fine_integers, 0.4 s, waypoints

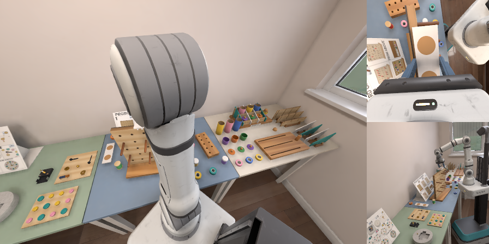R 363 -159 395, -28 -12 -95, -72 68 13, 57. Base. Head -51 42. Camera -24 86 790, 47 -57 -67, -78 -63 0
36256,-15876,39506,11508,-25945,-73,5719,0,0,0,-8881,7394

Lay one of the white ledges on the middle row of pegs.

34954,-2670,34304,11367,-26338,914,4760,-3,1,-1,-8881,7394
